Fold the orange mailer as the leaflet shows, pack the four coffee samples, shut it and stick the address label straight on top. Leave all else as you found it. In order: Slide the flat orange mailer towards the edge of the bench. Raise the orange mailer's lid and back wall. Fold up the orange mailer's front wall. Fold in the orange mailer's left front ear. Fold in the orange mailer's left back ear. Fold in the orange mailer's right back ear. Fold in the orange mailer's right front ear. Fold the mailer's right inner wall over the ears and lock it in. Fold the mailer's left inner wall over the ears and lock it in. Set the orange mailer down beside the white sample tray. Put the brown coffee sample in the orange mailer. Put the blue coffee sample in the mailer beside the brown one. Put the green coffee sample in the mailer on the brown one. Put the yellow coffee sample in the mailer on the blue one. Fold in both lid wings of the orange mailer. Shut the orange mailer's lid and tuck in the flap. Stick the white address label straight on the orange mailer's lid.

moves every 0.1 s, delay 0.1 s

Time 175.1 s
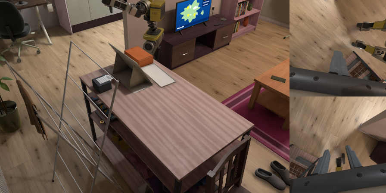C539 R438736942473596505519500598040e497683996 L410736892505599513593500464000e416677813

B573506581
B573505581
B572505580
B571505579
B569505578
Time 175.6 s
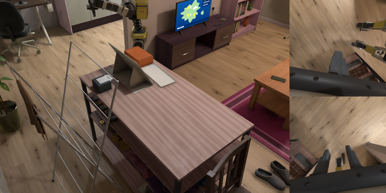C539 R376736921473596496485500599040e406683990 L366736864501599514600500497000e397677790

B567505575
B565505572
B562504569
B558503566
B555503561
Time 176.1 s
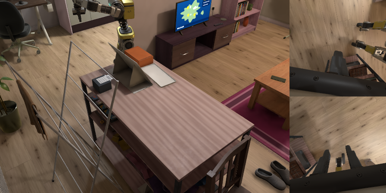C539 R337736892475596490461500592040e355683970 L341736834497599514597500523000e390677773

B551503557
B547502552
B542502547
B537502541
B532501536
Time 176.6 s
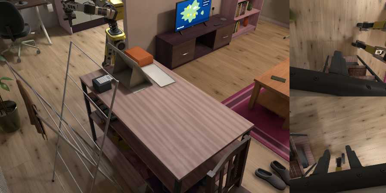C539 R310736861478596485442500582040e312683941 L327736805494599513590500543000e388677756

R501500501 L500500501 B527500530
B521500524
B515500517
R500499501 B510500511
hold
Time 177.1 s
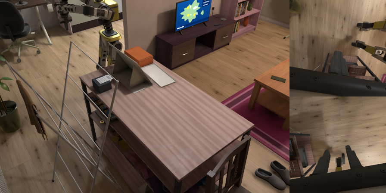C539 R300736844479596482434500575040e293683923 L322736790493599512585500552000e388677747

B501500503
B500500508
R501500500 B500500516
B500500523
R500500499 B500500529
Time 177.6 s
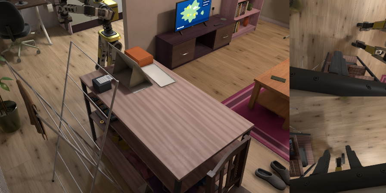C539 R299736840480596481432500573040e290683920 L323736787492599512584500555000e391677746

B500500535
B500500540
B500500546
B500500552
L501500500 B500500558
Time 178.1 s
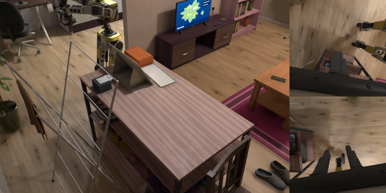C539 R303736826483596479422500563040e283683904 L334736777491599511575500566000e407677746

R501500499 B500500562
B500500566
B500500570
B500500574
B500500577
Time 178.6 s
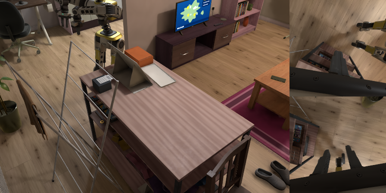C539 R316736802489596475408500539040e275683867 L359736763488599508555500584000e441677754

L501500499 B500500579
B500500581
B500500582
B500500583
B500500584
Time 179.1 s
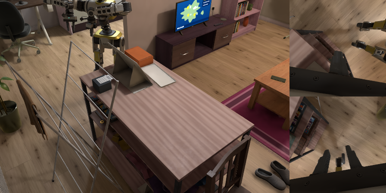C539 R336736781496596473401500513040e278683836 L388736756486599504530500595000e466677767

B500500584
B500500583
B500500581
B500500580
B500500578
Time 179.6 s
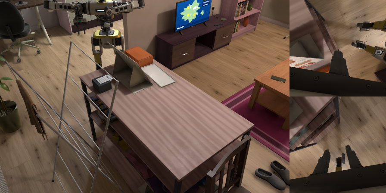C539 R364736765505596473402500481040e292683799 L421736757486599500498500600000e492678793

B500500575
B500500571
L499500500 B500500567
B500500563
B500500559
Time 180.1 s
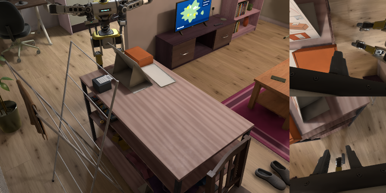C539 R394736759513596476412500452040e317683768 L451736769486599496468500595000e509677826

B500500554
B500500549
R499500500 B500500543
B500500537
B500500531
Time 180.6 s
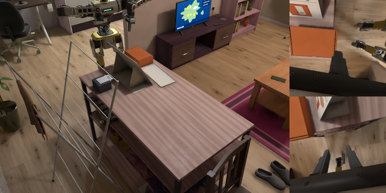C539 R412736760517596478422500438040e332683756 L467736779487599493452500588000e513677843

B500500525
L499500499 B500500518
R499500500 B500500511
hold
hold
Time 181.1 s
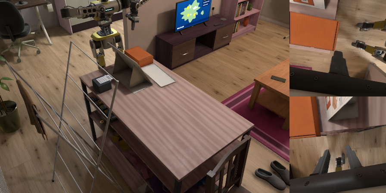C539 R421736761519596480428500431040e341683751 L473736785488599492445500583000e514677853

hold
hold
R490505484494490504500 L506504494
R479511467488479509500 L512509487500499500500
R472515456485472512500 L515512482
